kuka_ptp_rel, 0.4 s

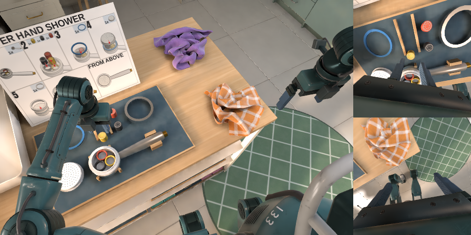R joints 100 42 -66 110 -71 115 -106, 380 -170 219, 0 0 -100, 0 -100 0, 110. L joints 97 66 -89 88 93 -97 11, 477 410 94, 0 -1 -100, -19 -98 1, 39. Torso joints 271. Base. Camera 126 265 751, 46 -14 -88, -22 -97 4

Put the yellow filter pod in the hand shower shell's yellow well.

R: PTP_REL {A1 -0.13, A2 0.03, A3 -0.07, A4 0.11, A5 -0.12, A6 -0.12, A7 0.00}
L: PTP_REL {A1 -1.12, A2 0.38, A3 -1.80, A4 -0.20, A5 -0.50, A6 2.86, A7 -1.30}
SET_torso({t1 1.2})
